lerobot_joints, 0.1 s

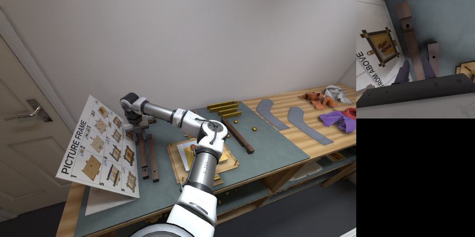R joints 45 87 -85 96 -93 96 51, 771 26 901, 0 0 -100, 0 -100 0, 33. Torso joints 629. Base. Camera 251 -25 1431, 74 -23 -64, -30 -96 0
{"j1.pos": 45.1, "j2.pos": 86.6, "j3.pos": -84.8, "j4.pos": 96.4, "j5.pos": -92.7, "j6.pos": 95.8, "j7.pos": 51.1, "grip.pos": 30, "t1.pos": 628.8, "forward.pos": 0.0, "left.pos": 0.0, "turn_left.pos": 0.0}

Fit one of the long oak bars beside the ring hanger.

{"j1.pos": 45.4, "j2.pos": 85.7, "j3.pos": -86.0, "j4.pos": 96.7, "j5.pos": -93.9, "j6.pos": 94.8, "j7.pos": 50.9, "grip.pos": 30, "t1.pos": 628.8, "forward.pos": -0.2, "left.pos": 0.0, "turn_left.pos": 0.0}
